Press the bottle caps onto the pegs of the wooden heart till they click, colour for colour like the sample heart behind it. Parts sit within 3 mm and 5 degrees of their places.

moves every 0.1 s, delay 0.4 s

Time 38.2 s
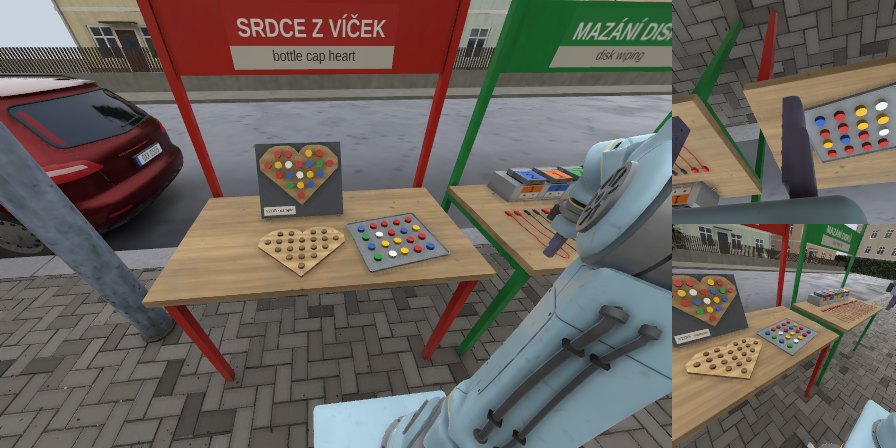C539 R615590336500600501401500489072e560525278

hold
B505500500
B518500500
B533500500
B544500500
B547500500
B541500500
B526500500
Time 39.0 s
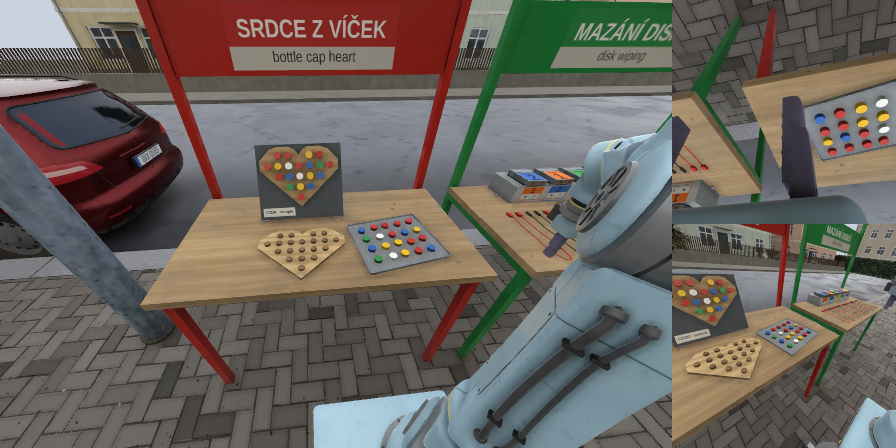C538 R615590337500600501401500489072e560525276

hold
hold
hold
hold
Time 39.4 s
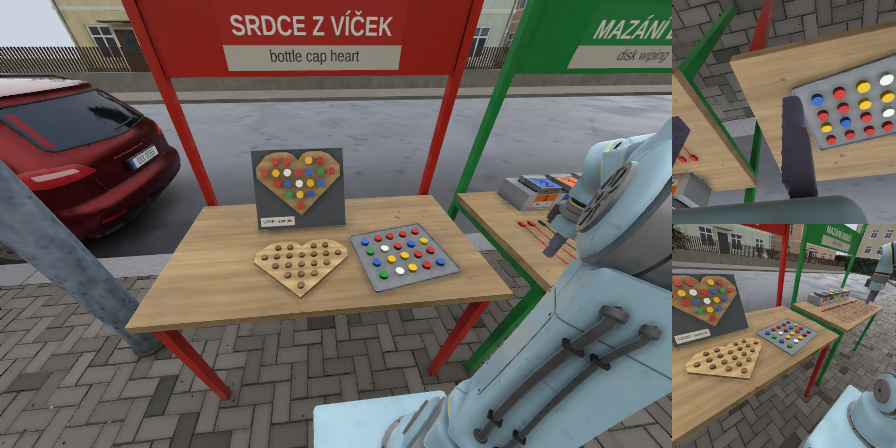C539 R615590336500600500401500489072e560525275

hold
hold
hold
R497502504500497500469
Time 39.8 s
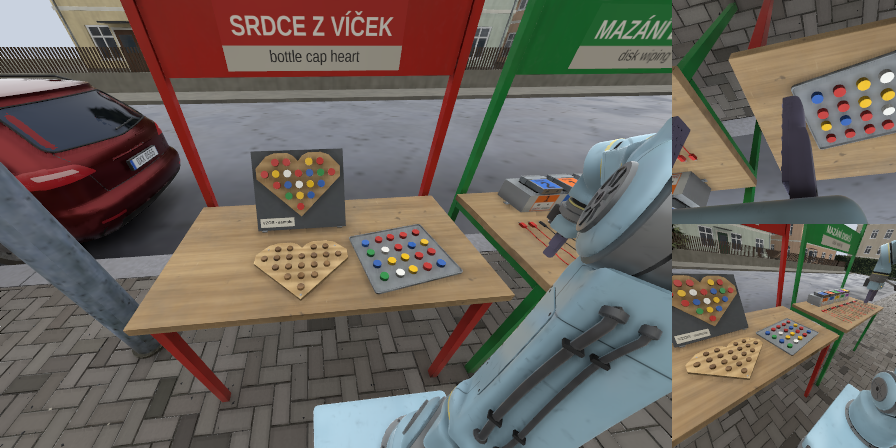C539 R615590336500600501401500489072e560525278

R493503509499494500500
R489505514498490500500
R487507518498487500500
R484510523498484499500
R481511527498482499500
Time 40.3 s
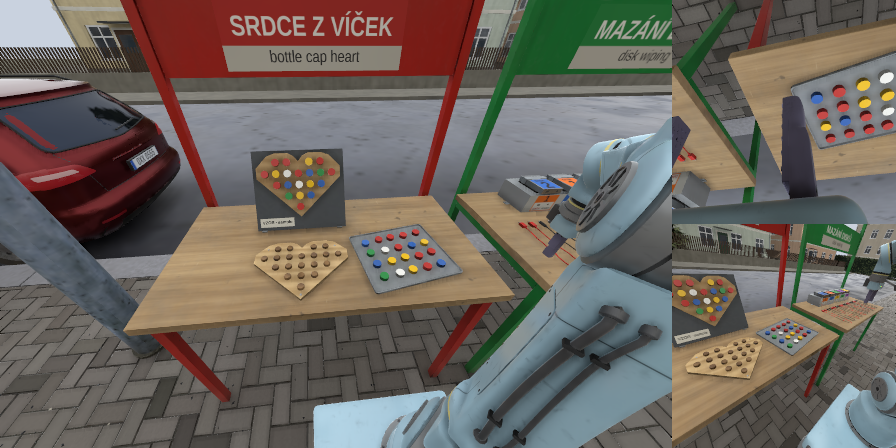C539 R615590337500600501401500488069e560525278

R479511527497481499500
R479511528497481499500
R480511528498481498500
R480512528498480498500
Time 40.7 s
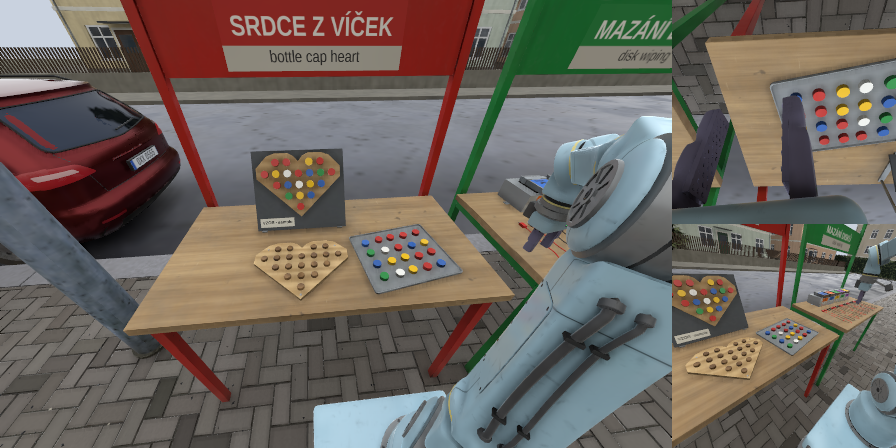C539 R609593345501600498405500469041e561526282

R481512527498481498500
R481512528498481499500
R481512528498481498500
R480513528498481498500
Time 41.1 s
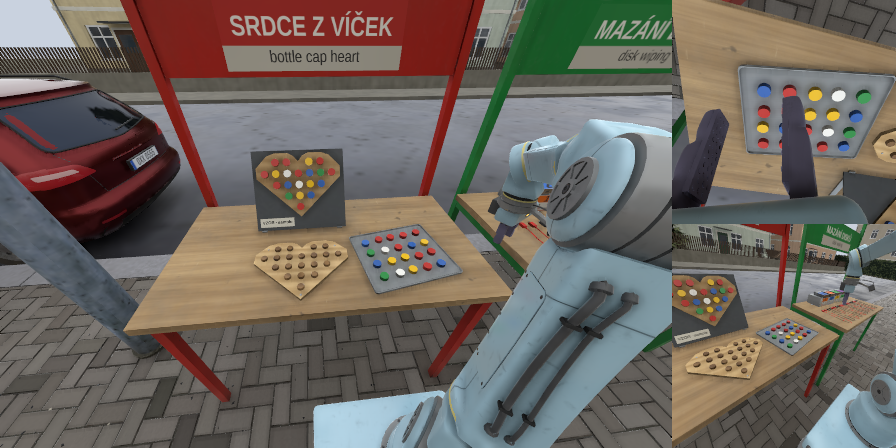C539 R600598357504600495418500443041e562528288

R480513527499481498500
R481513527499481497500
R481514528499481497500
R481514528499481497500
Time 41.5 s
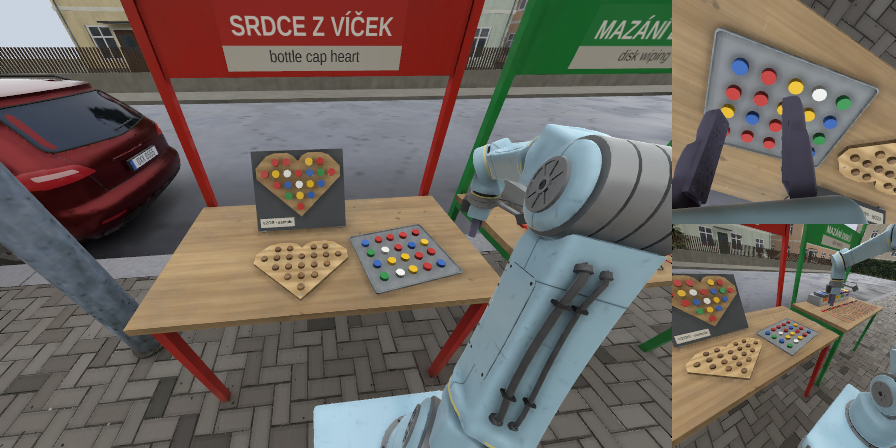C539 R592604369509599493437500422041e564531297

R481514527499481498500
R480515528499480498500
R482515528500481497500
R482515527500481497500
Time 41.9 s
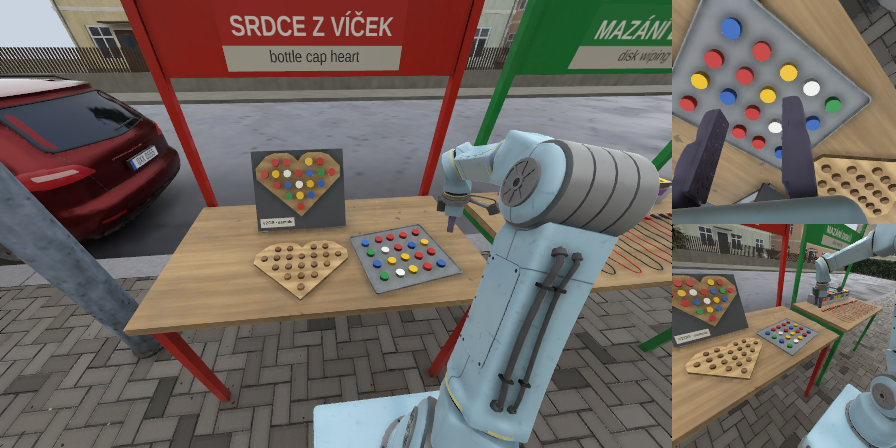C539 R583609381515599494462500407041e564535306

R481516527500481497500
R481517527501481497500
R481518527501481497500
R482518526501481497500
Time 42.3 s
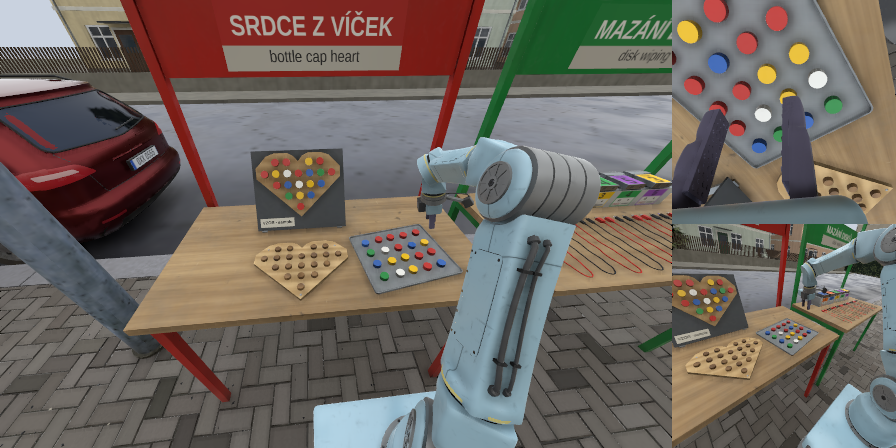C539 R575616393520598498491500400041e563540316

R483519526501481497500
R482520526501480498500e500517519
R482522524501481498500
R484524523501481497500
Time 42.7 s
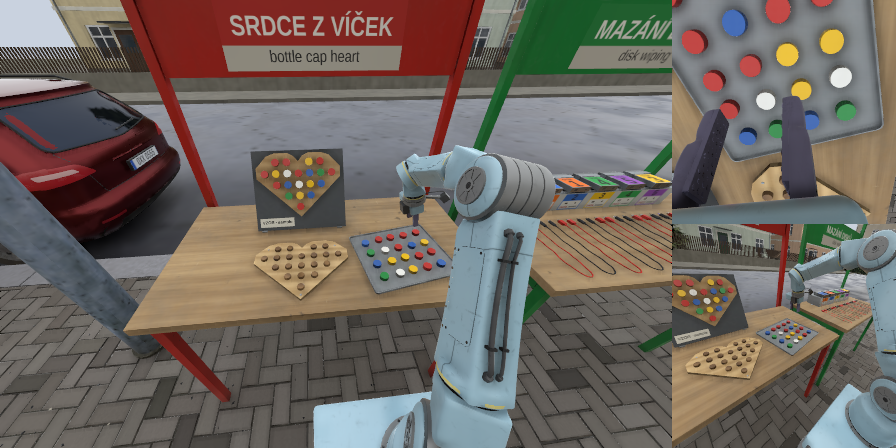C539 R566623405524597505520500402041e561546325

R485526521502481497500
R487527520502481498500
R490526515502483499500
R493524510502485499500
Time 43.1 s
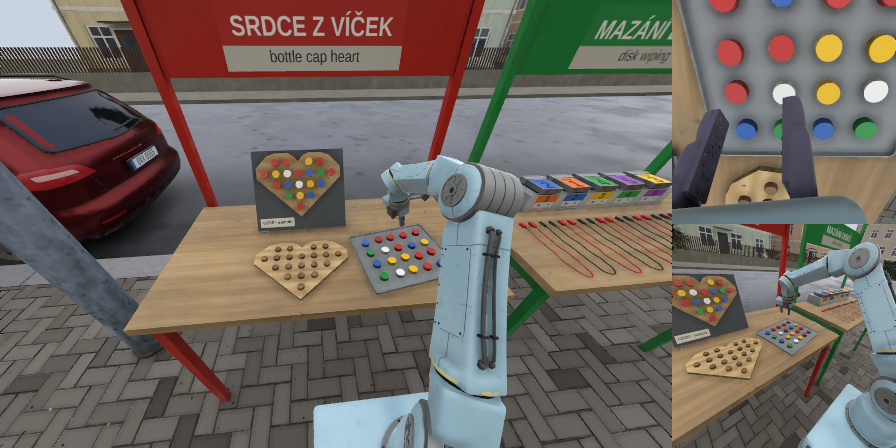C539 R558632416525596513547500412041e560553334

R496519505501489499500
R498514502501493499500
R499508501501496500500
hold
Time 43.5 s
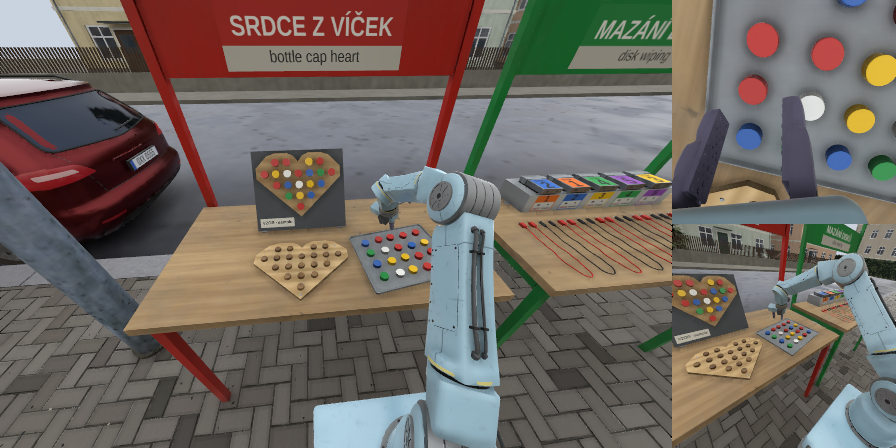C539 R553644424523595523569500428041e559561340

hold
hold
R497504501
R494509503
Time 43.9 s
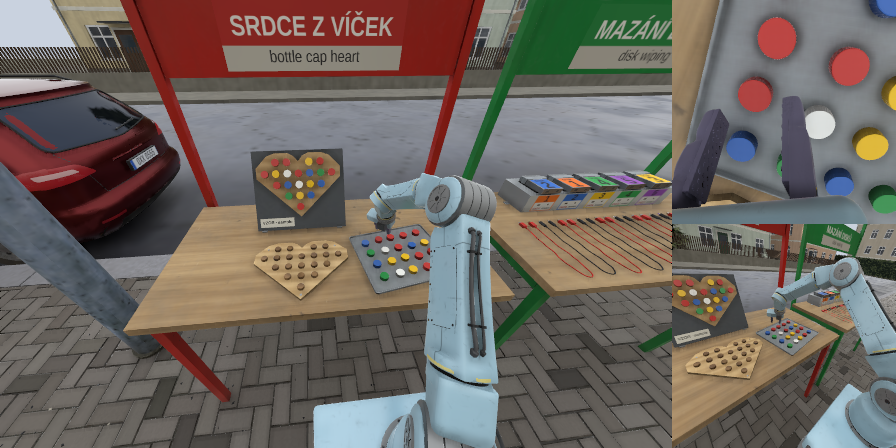C539 R551650425522594527578500437041e560563342

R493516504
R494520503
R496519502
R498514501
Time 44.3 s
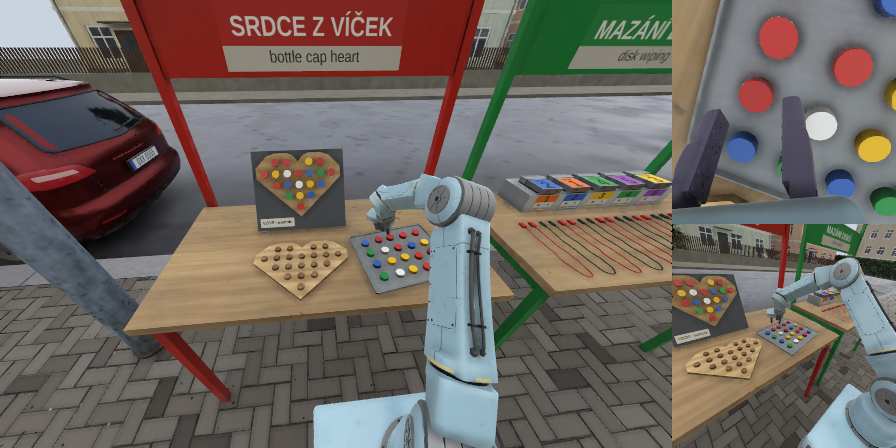C539 R550651426521594527578501437041e560564343

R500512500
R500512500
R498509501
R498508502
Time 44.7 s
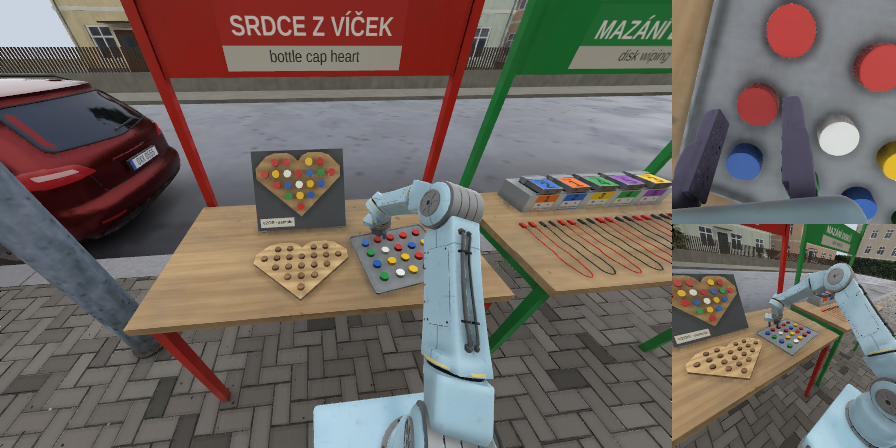C539 R548659427521594527578500437041e558568346

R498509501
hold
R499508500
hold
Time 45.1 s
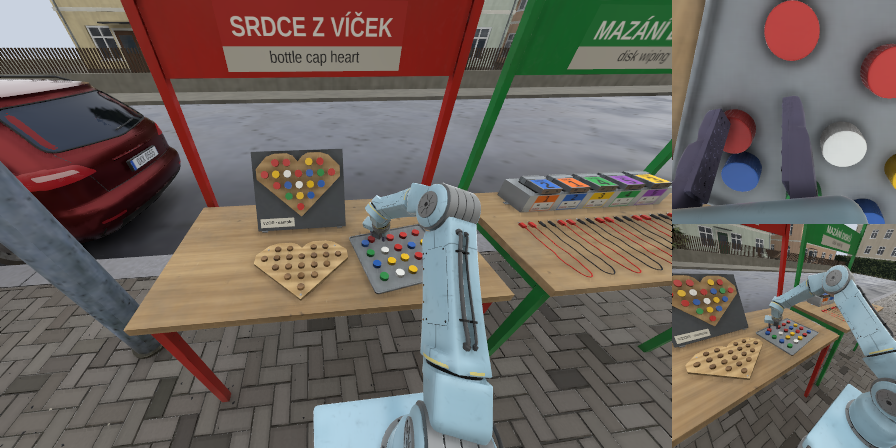C539 R548661428521594528578502437040e558570348

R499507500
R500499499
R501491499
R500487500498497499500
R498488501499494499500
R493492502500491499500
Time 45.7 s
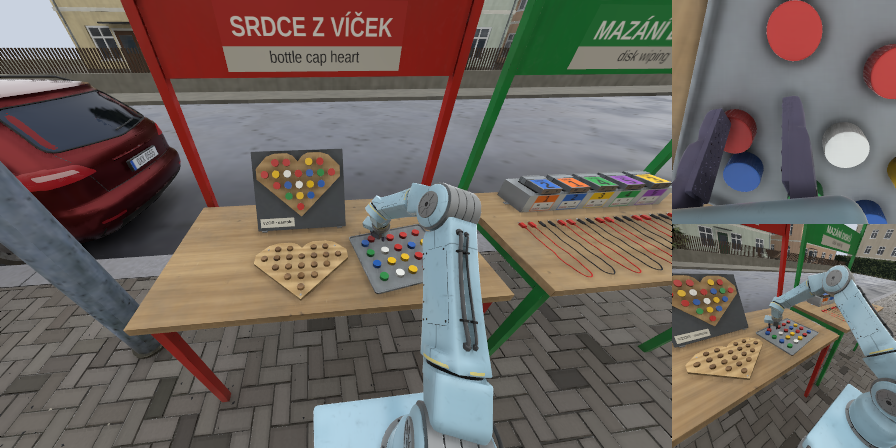C539 R548661428520594529578503437040e558570348

R489494503500489500500
R488496504500488500500
R490498505500490500500
R491499503500492500500
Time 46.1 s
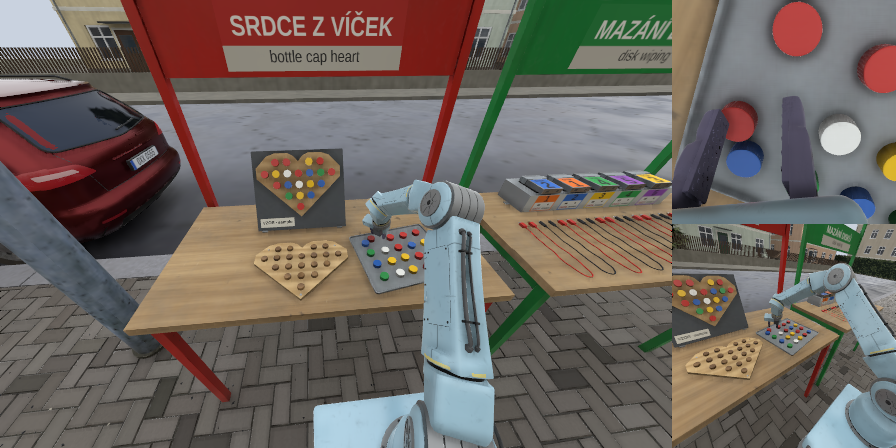C539 R548657427520594528580500441041e558568346

R493500502499494500500
R496501501
R499501501500499500500
R500500500
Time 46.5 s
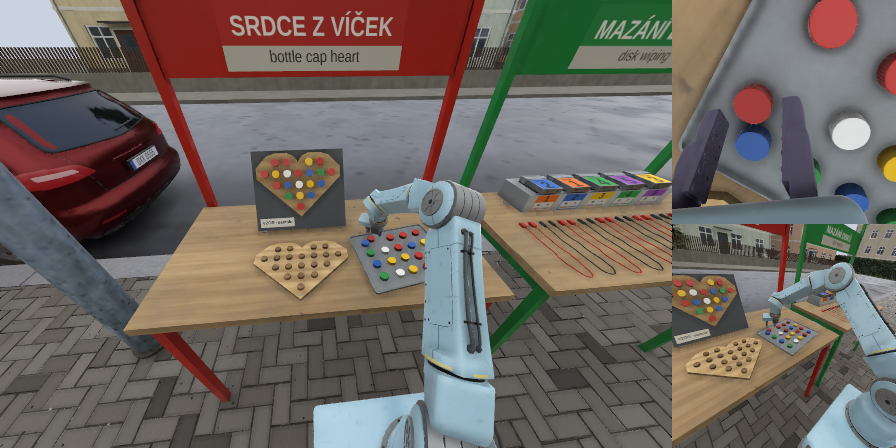C539 R543655429516594531589500454041e559567346

hold
R500501500
R500508499e503505503
R500516499
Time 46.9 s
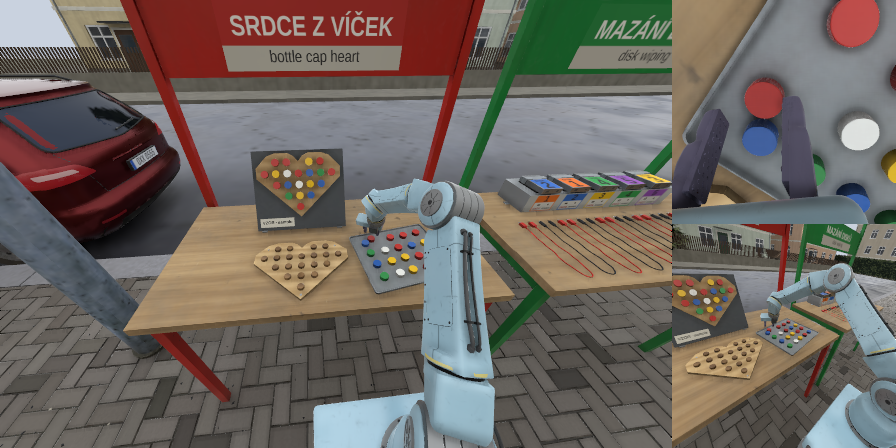C539 R541655429514594531591500459041e559568346

R500517500
R498513500
R498509500
R498506501
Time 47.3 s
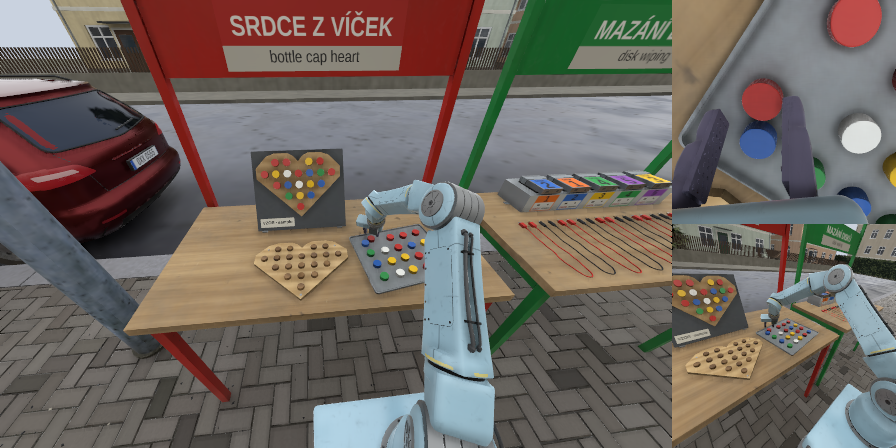C539 R541658429514594531591500459041e559569347

hold
hold
hold
R500500500500500500460
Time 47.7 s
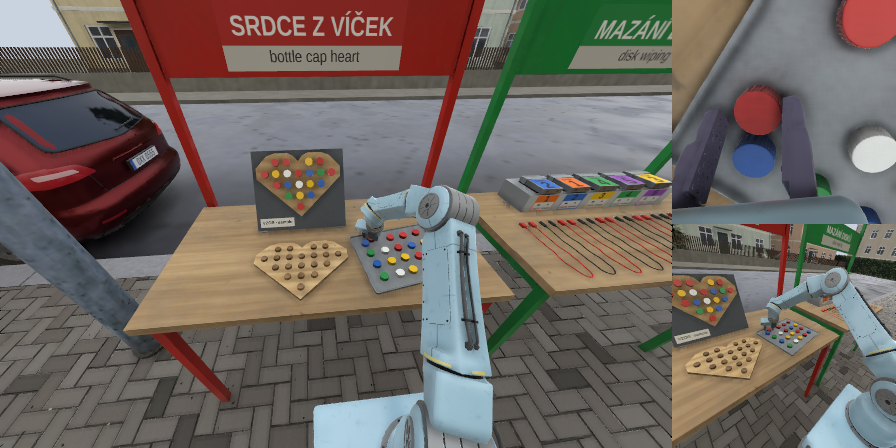C539 R540663429514594531591500459041e559572348

hold
hold
hold
hold
hold
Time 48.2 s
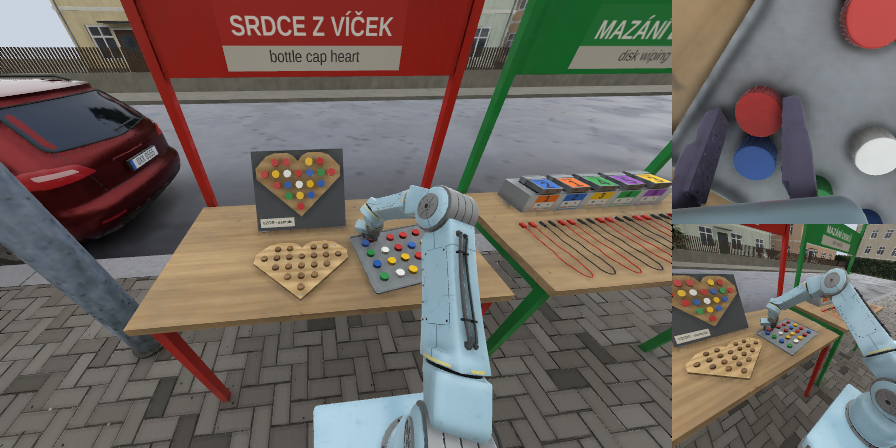C539 R540663429514594531591500459041e559572349

R500496500
R500488500
R496480499500501500500
R487476498500502500500
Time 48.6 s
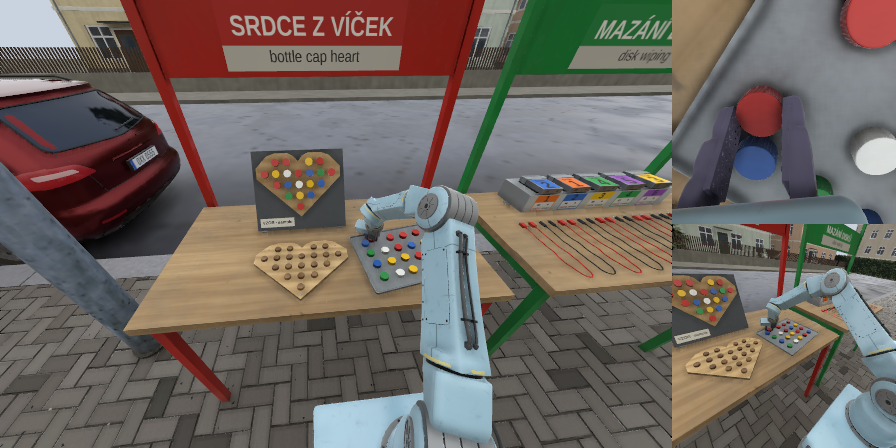C539 R540663429514594531591500459030e559572349

R473477495500503500500
R460480493500503500500
R451486491500503500500
R447491490500504500500
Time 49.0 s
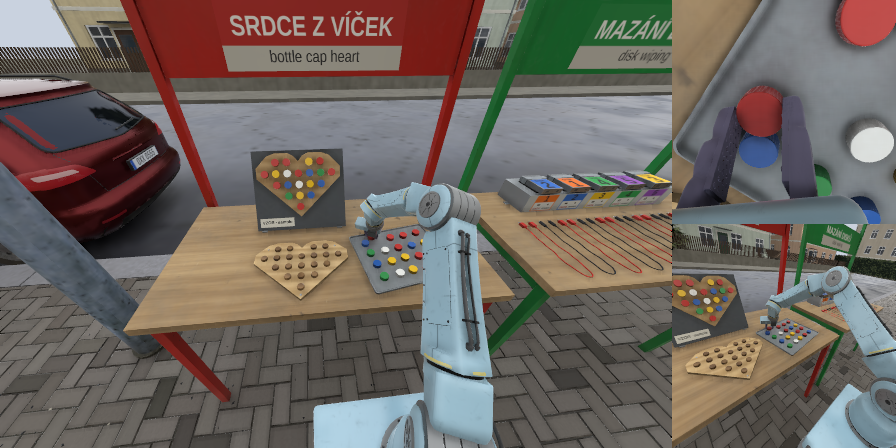C539 R540659429514594531591500459030e558570347

R446495490500504500500
R446497490500504500500
R445498490500504500500e466506502
R446500490500504499500e467509502
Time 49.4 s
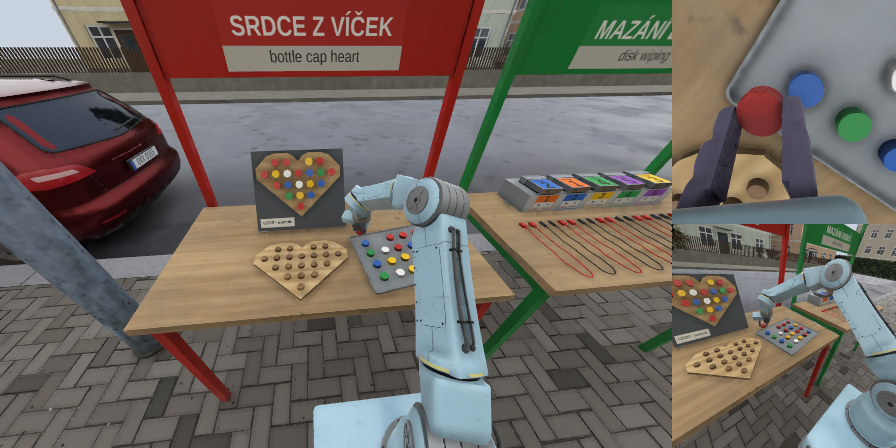C539 R524650426515594531589500455030e548565345

R446500491501504500500
R445500490501504500500
R445500490500504500500
R446500490500504500500
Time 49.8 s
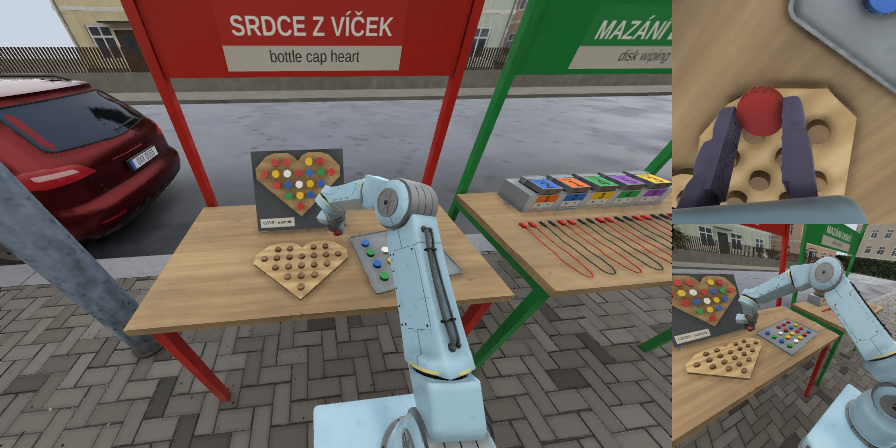C539 R500648422517594529586500450030e533566345

R446501490500504500500
R446501490501503500500
R449502491501503500500
R456502492500503500500
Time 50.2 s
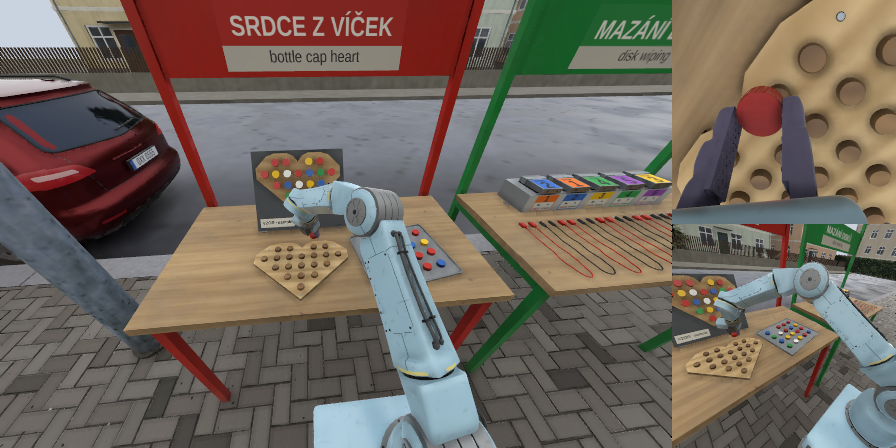C539 R477649417519594528583500444030e517571345

R465505494500503500500
R476508496
R487508498500501500500
hold
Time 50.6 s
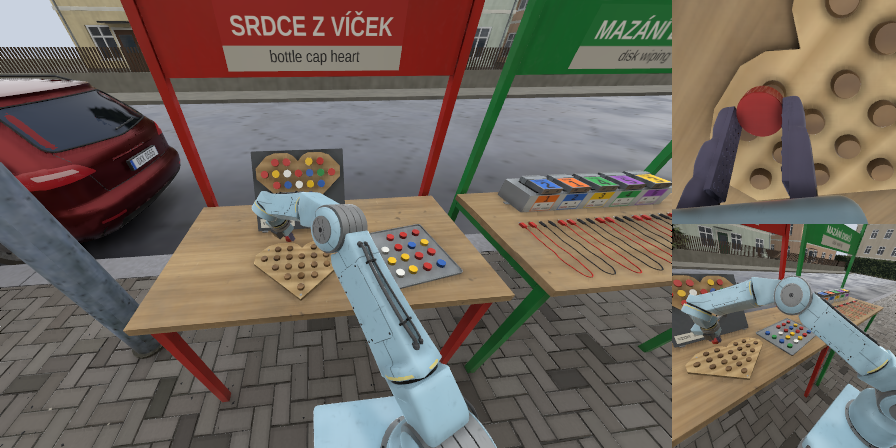C539 R454649413521594528580500440030e499580343

R499501500
hold
hold
R502511500
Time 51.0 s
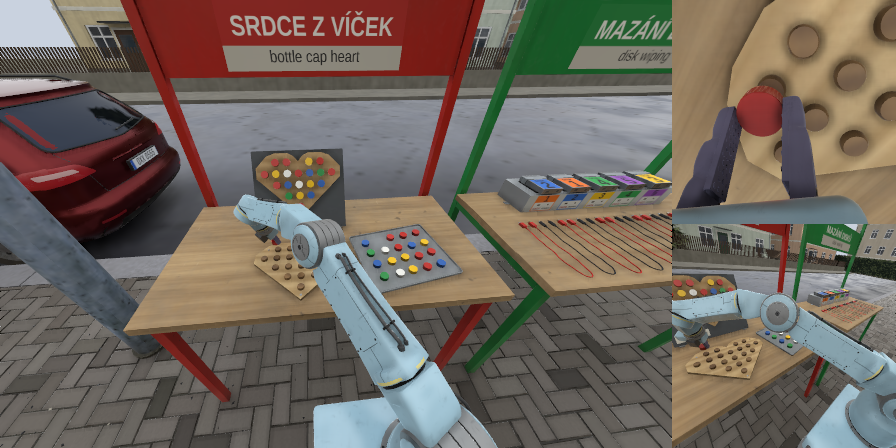C539 R442652411522594527578500437030e489588342

R504522500
R503522501
R501514501
R500512500
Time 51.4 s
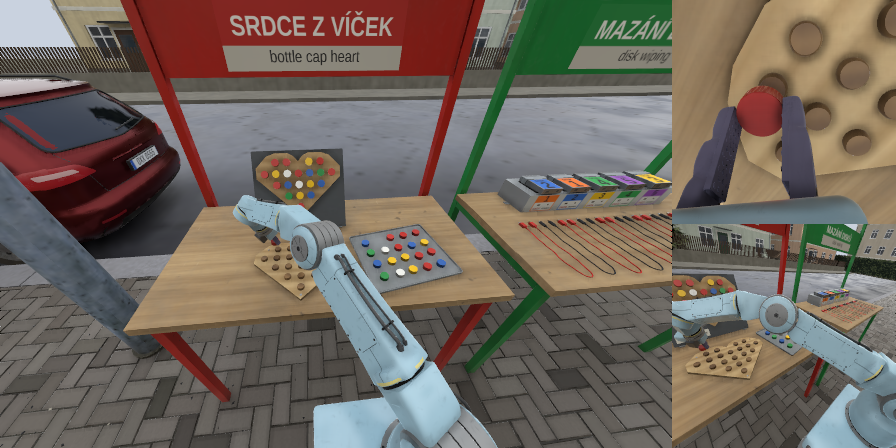C539 R442652411522594527578500437030e489589342

R500513500
R500513500
R500517500
hold
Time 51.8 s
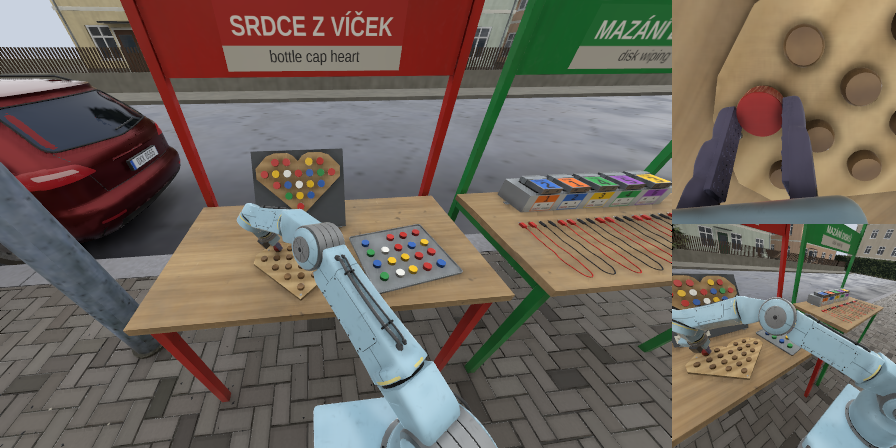C539 R443660411522594527578500437030e490591343

hold
R500509499
R500502499
R500501499
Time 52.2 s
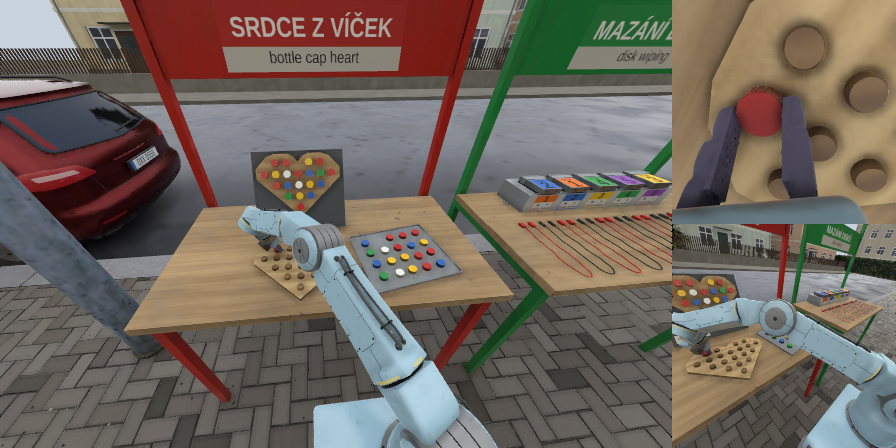C538 R443662411521594528577502437030e489592344

hold
hold
R500501499499500500511
hold
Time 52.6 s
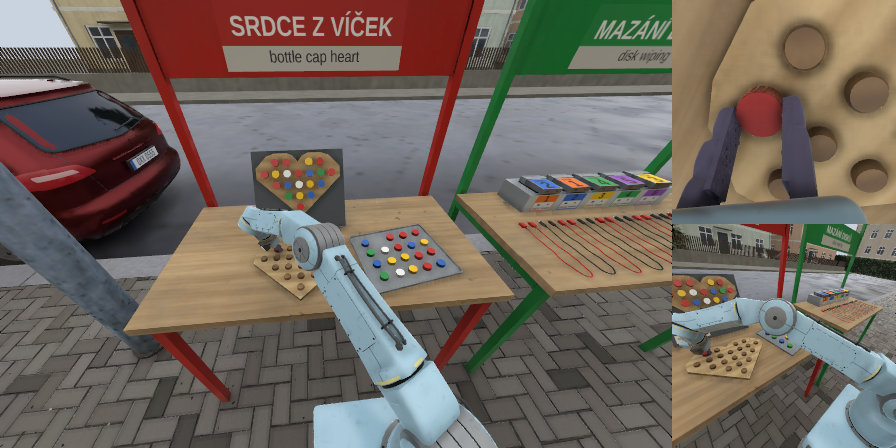C539 R443662411521594528578501437030e490591343

hold
hold
R500495500e502500502
R501487499
R508481500
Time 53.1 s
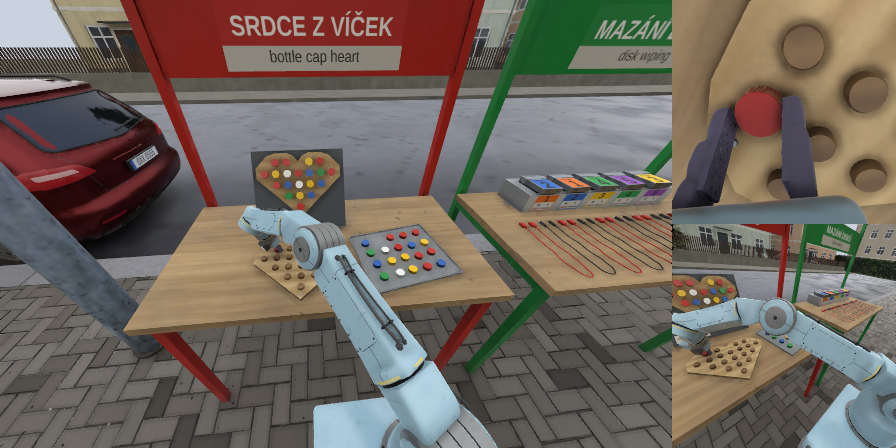C539 R443662411521594527578501437039e490591343

R516479501
R528482505
R541487507
R550493508
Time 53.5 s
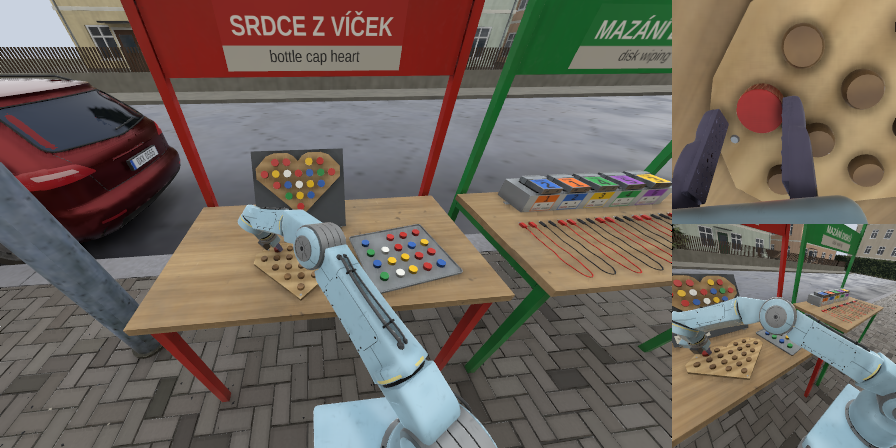C539 R443660410521594527578500437041e491591343

R552496509
R553498509
R553498509e538484504
R553499509499501500500e537488504
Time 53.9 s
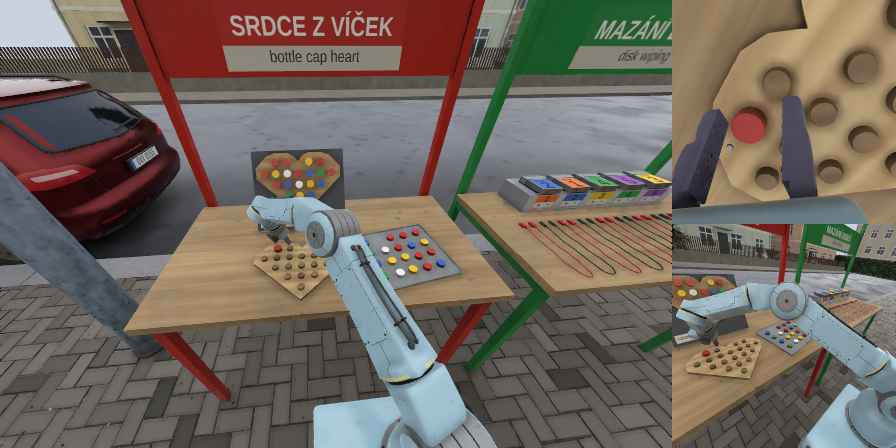C539 R455652412521594527578501437042e500580344

R552500509e534489502
R552500508e532490501
R552499508e533491500
R553500509
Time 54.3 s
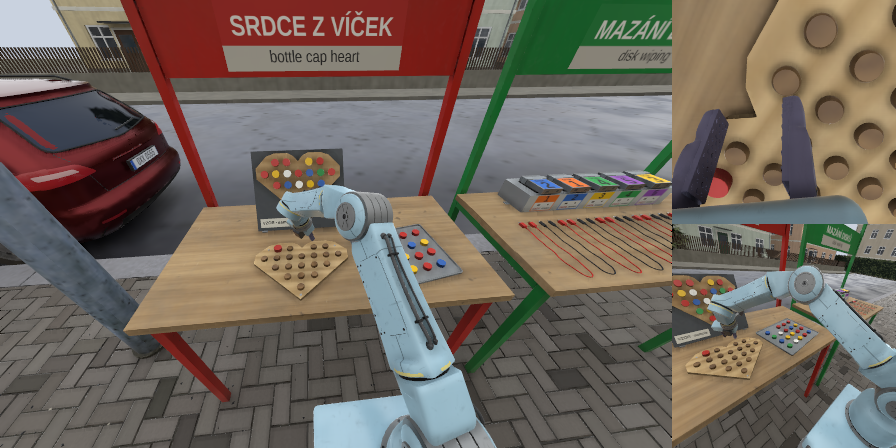C539 R478651416521594527578501437041e516571345

R552501509
R552500509
R552500509
R553501509
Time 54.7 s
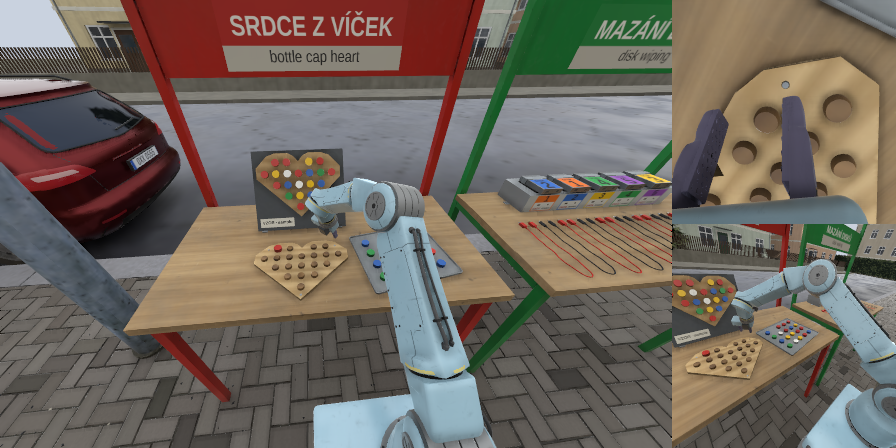C539 R500651420521594526577500436041e531567346

R552501509
R552501509
R551502509
R548503508
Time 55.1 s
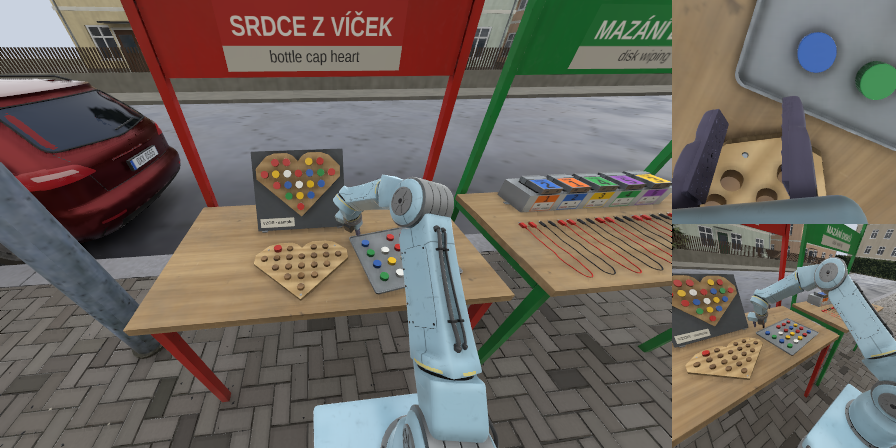C539 R523651424521594527577500437042e544565345

R542505507e525509501
R531507505e520510502
R520511503
R511509502
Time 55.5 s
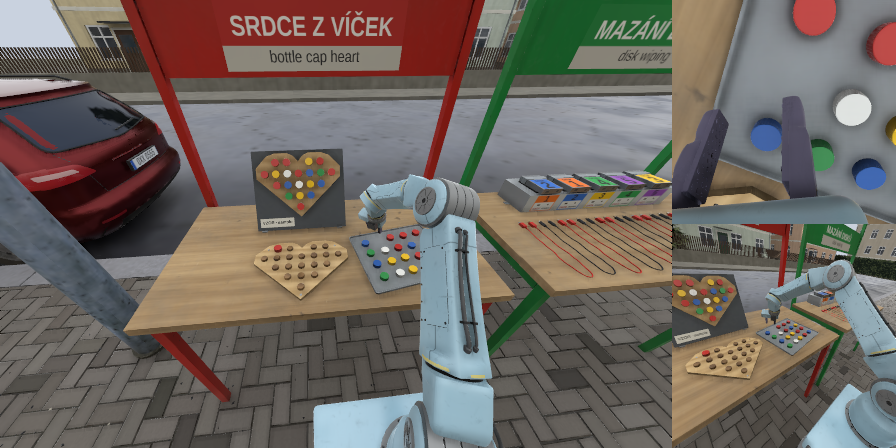C539 R546651428521594527577500437042e556566345

R504505501
hold
hold
hold
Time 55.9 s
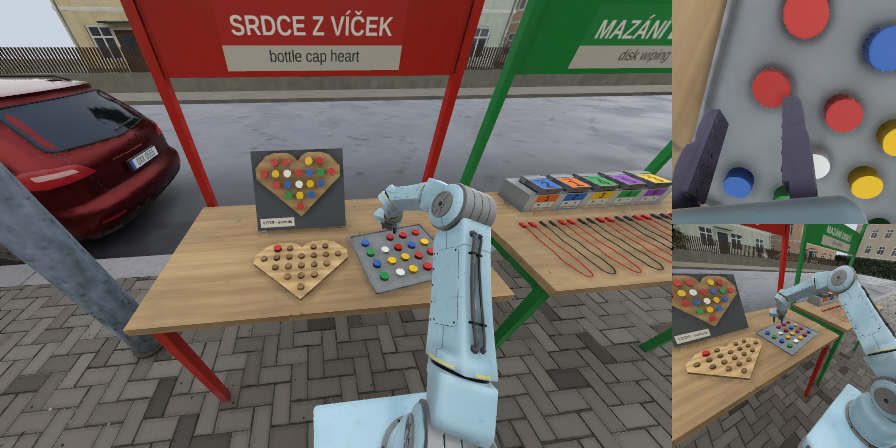C539 R560654431521594527577500436041e565569346

R500508499
R501516499
R501517499
R500513499
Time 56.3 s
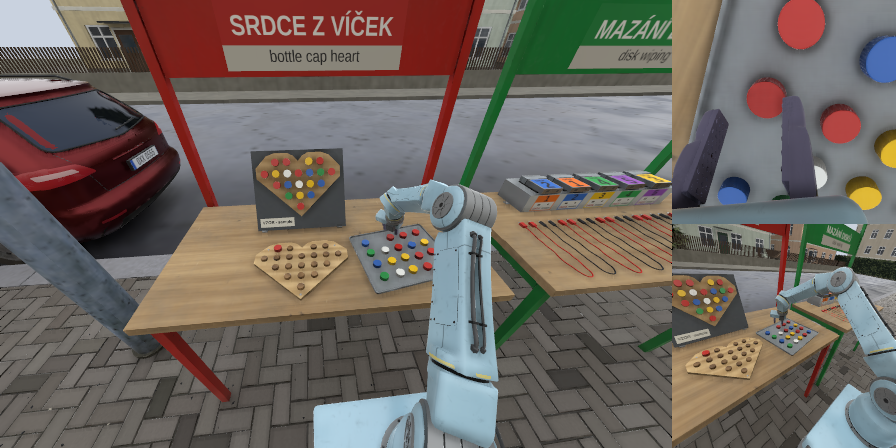C539 R561655431522594527577500436041e565570346

R498509501
R498506502
R499503501
hold
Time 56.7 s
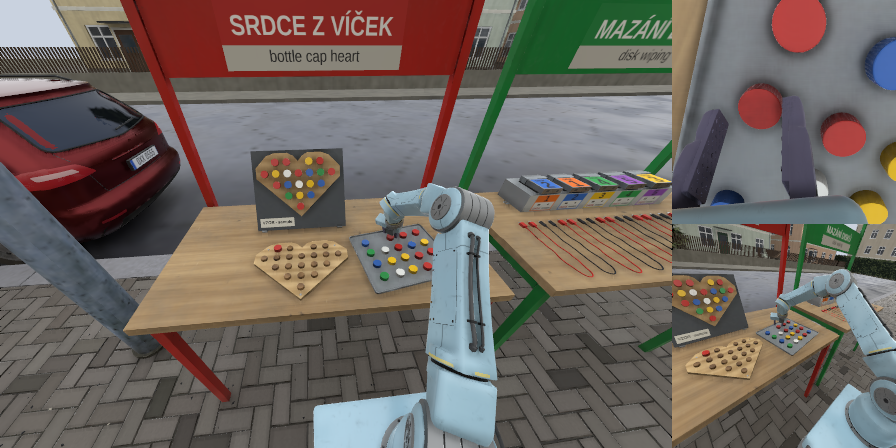C539 R562661431522594527577500436041e566572347

hold
hold
R500500500500500500460
hold
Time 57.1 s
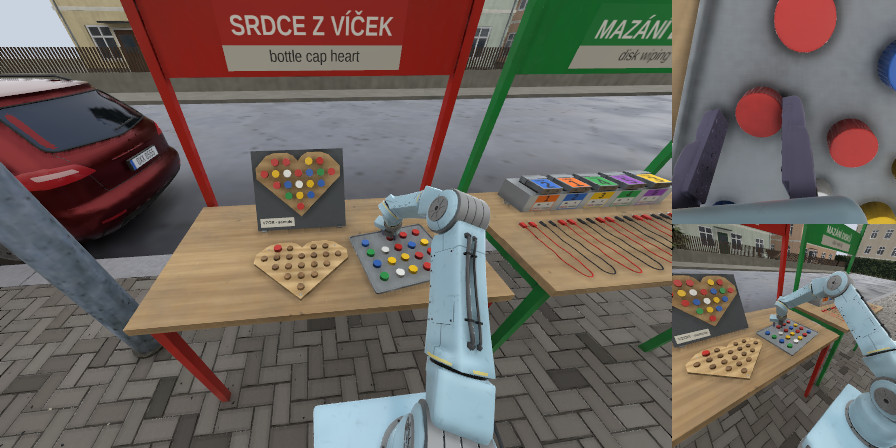C539 R561663431522594527577500436041e565574348

hold
hold
hold
hold
R500495500
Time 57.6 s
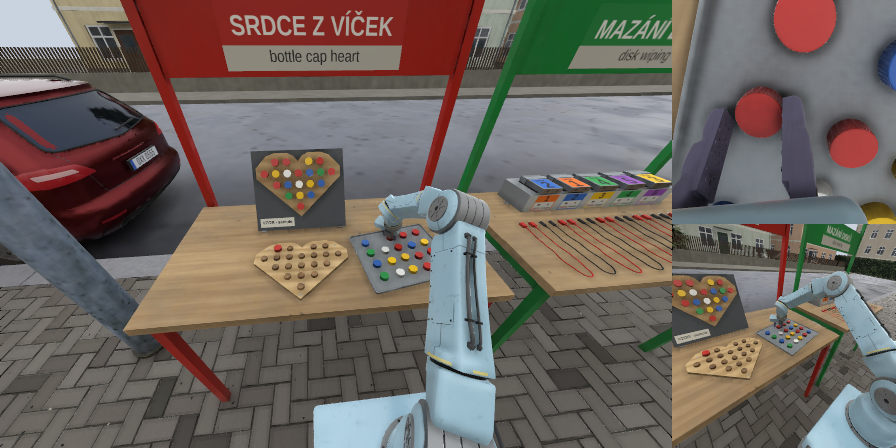C539 R561663431522594527577500436032e565574348

R500487500
R495481499
R487479498
R474480496
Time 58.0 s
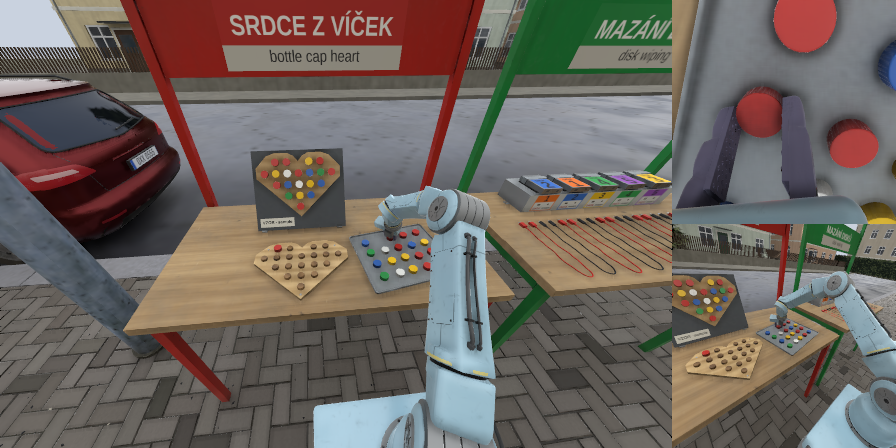C539 R561663431522594527577500436030e565574348

R461483493
R451488492
R449493492
R448496491
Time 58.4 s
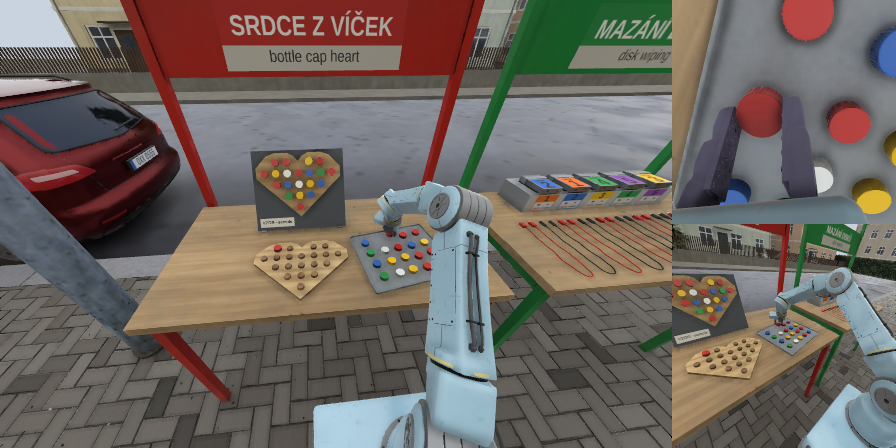C539 R558656431522594527577500436030e564570346

R449498491
R448499491e473501502
R449499492e473502502
R449499492e471503502
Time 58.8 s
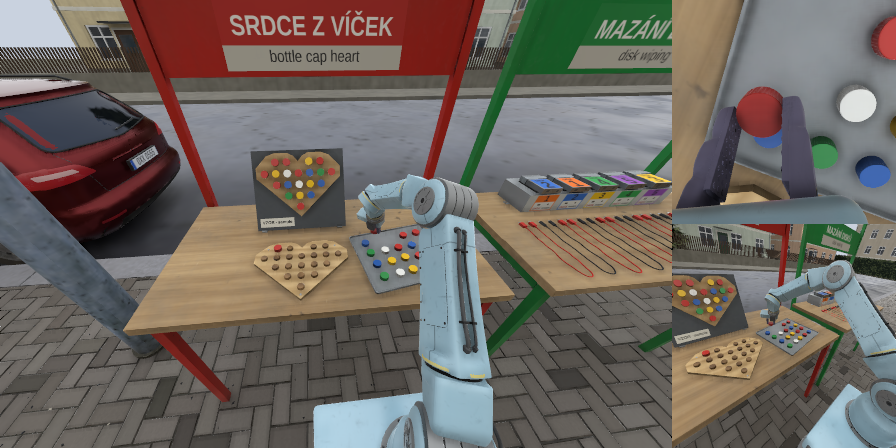C539 R539651427522594527577500437030e552565345

R448500491e470505502
R448501491
R448500491
R448500491
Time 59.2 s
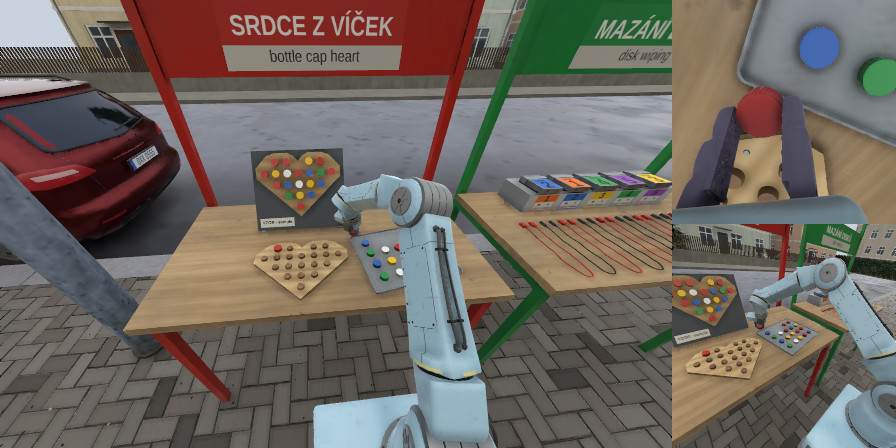C539 R516650423522594526577500436030e540565345

R448500491
R447500492
R447501491
R452502492
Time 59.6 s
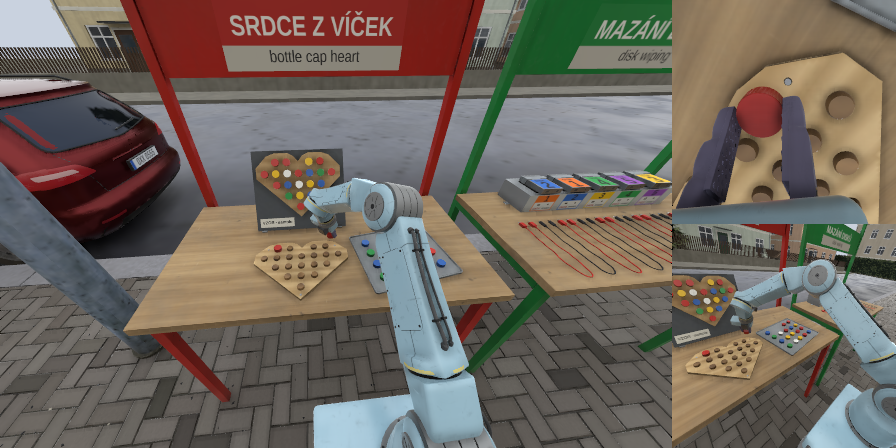C539 R494650419522594526577500436030e527568346

R457503493
R467505495
R478508496
R488507498
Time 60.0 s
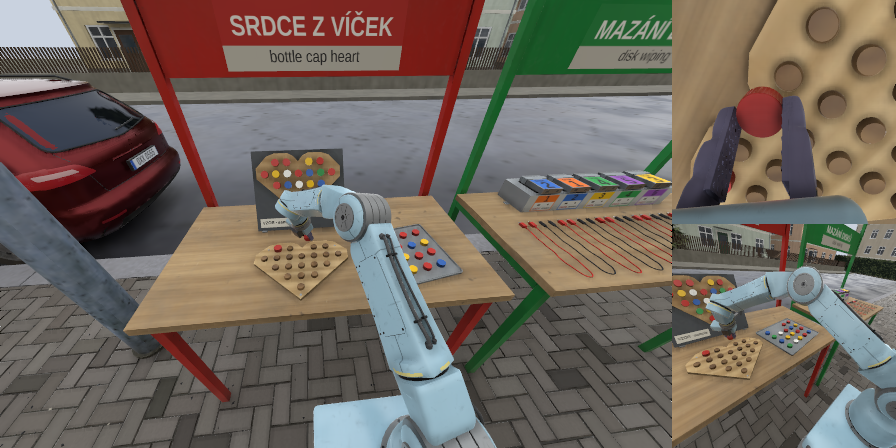C539 R471650415522594526577500436030e511573345

R495504499
hold
R500500500
hold
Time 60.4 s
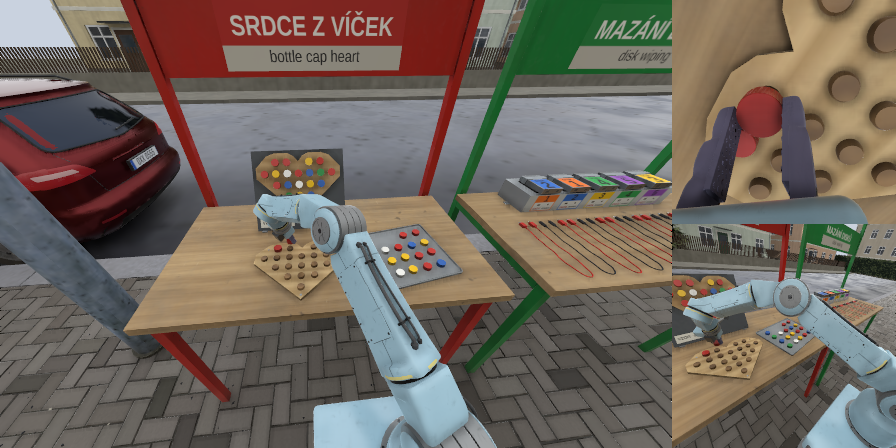C539 R456653412522594526577500436030e501580344

R500504500
R500512500
R501517500
R501515500
R500511500e501507505
